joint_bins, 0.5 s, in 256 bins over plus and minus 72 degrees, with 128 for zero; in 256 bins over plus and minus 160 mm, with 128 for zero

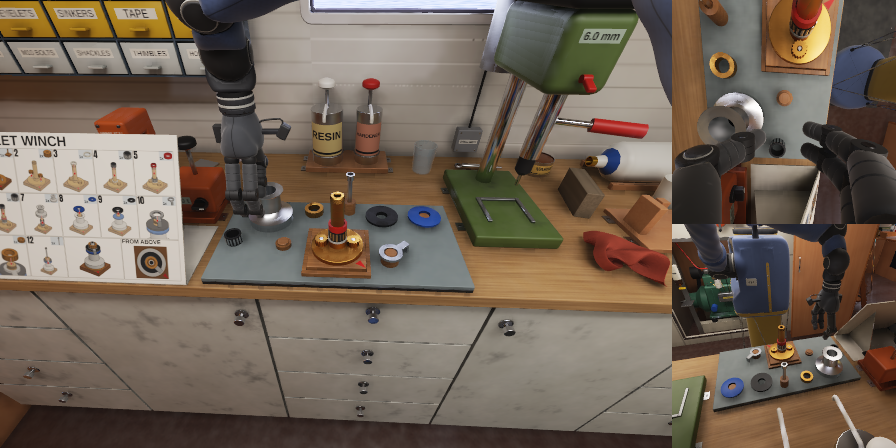R joints 128 -4 -108 96 -65 37 6, 623 248 147, -3 -1 -100, -100 -10 3, 46, tips 0 -35 176, 15 33 178, -15 34 178. Torso joints 549. Camera 140 11 499, 77 11 -63, 14 -99 0

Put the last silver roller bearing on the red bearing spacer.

119 115 126 116 130 123 130 78 128 128 128 128 128 128 128 128 128 128
